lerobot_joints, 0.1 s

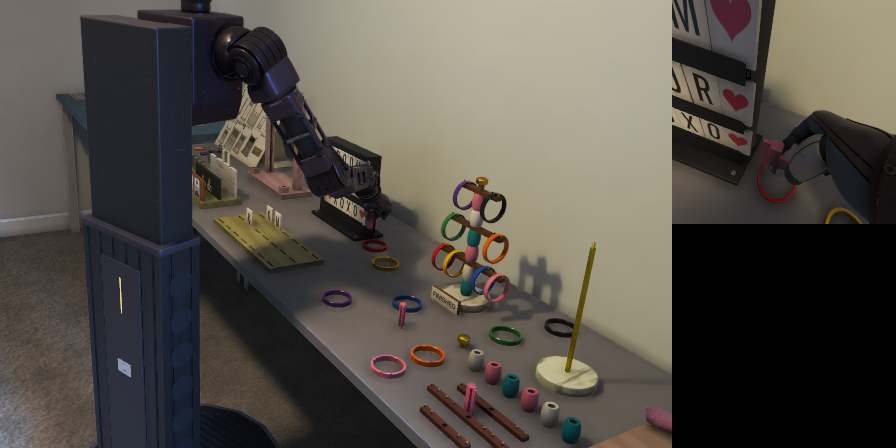R joints 26 17 -33 64 9 -39 65, 591 -133 74, 18 38 -91, 89 -45 -1, 3, tips 14 28 104, 14 49 105, 6 38 53, -8 35 47, -18 35 42. Torso joints 784. Base. Camera -969 -1150 738, 76 55 -35, 61 -79 6
{"j1.pos": 26.0, "j2.pos": 17.2, "j3.pos": -32.5, "j4.pos": 64.1, "j5.pos": 9.5, "j6.pos": -39.4, "j7.pos": 64.8, "grip.pos": 4, "thumb_x.pos": 13.7, "thumb_y.pos": 27.7, "thumb_z.pos": 103.9, "index_x.pos": 14.2, "index_y.pos": 49.0, "index_z.pos": 105.2, "middle_x.pos": 5.6, "middle_y.pos": 38.1, "middle_z.pos": 53.1, "ring_x.pos": -8.0, "ring_y.pos": 35.1, "ring_z.pos": 47.1, "little_x.pos": -18.3, "little_y.pos": 35.0, "little_z.pos": 42.4, "t1.pos": 784.4, "forward.pos": 0.0, "left.pos": 0.0, "turn_left.pos": 0.0}

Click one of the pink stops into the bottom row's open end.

{"j1.pos": 28.2, "j2.pos": 14.9, "j3.pos": -32.6, "j4.pos": 58.8, "j5.pos": 8.4, "j6.pos": -37.1, "j7.pos": 64.6, "grip.pos": 0, "thumb_x.pos": 14.8, "thumb_y.pos": 36.5, "thumb_z.pos": 101.1, "index_x.pos": 15.2, "index_y.pos": 40.5, "index_z.pos": 102.3, "middle_x.pos": 5.6, "middle_y.pos": 38.1, "middle_z.pos": 53.1, "ring_x.pos": -8.1, "ring_y.pos": 34.8, "ring_z.pos": 47.4, "little_x.pos": -18.0, "little_y.pos": 35.0, "little_z.pos": 42.2, "t1.pos": 784.4, "forward.pos": 0.1, "left.pos": 0.2, "turn_left.pos": 0.0}
